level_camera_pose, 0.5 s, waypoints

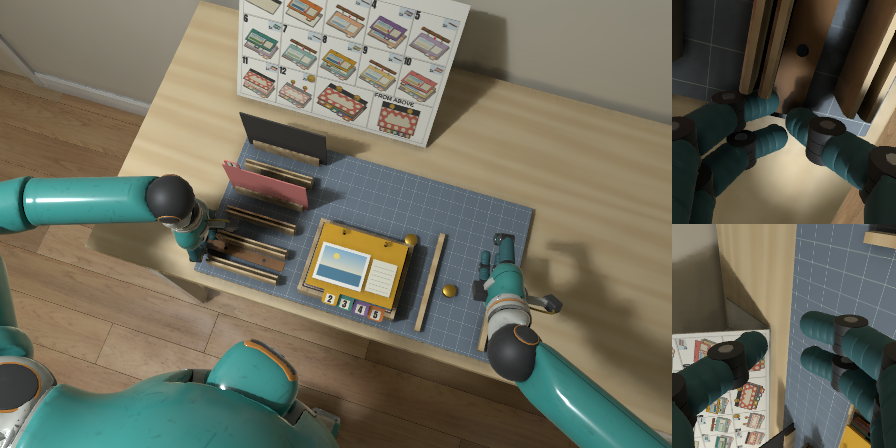R 262 873 231, 13 64 76, -10 77 -63, 19, tips 0 -18 146, 12 17 147, -12 17 146. L -256 1007 287, -1 100 1, -11 1 -99, 1, tips 0 10 144, 12 -11 146, -12 -5 145. Base. Camera 1839, 0 95 30, 100 0 0
R566718308513564576490577437019t500500500i500500500m500500500 L436752322499600501489501401001t500500500i500500500m500500500 B500500500

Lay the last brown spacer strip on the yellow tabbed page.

R565718308513564576490577437019t500500499i500500499 L436751322499600501489501401000t500498499i500503499
